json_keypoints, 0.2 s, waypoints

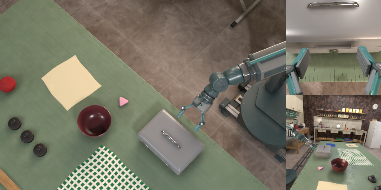R 643 -211 76, 82 2 -58, 2 -100 0, 82. Camera 1193 124 1877, -26 -29 -92, -70 72 -3
{"arm": {"points": [545.3, -213.2, 145.1, 642.4, -160.6, 76.0, 644.2, -262.1, 75.8]}}

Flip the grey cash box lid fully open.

{"arm": {"points": [551.6, -211.8, 127.7, 649.7, -160.9, 58.8, 649.9, -262.4, 58.8]}}
